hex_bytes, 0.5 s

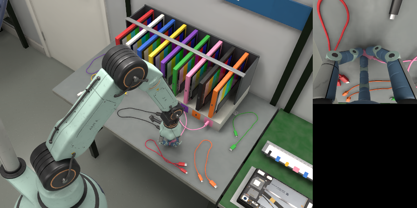R 52 1189 717, 1 100 1, 88 -2 47, 9, tips 0 -12 145, 11 4 146, -12 4 146. Base. Camera 1205, -1 79 62, 100 1 0

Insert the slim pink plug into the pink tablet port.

8077F17298037FC8E4FFF800800800800800800800800800800800800
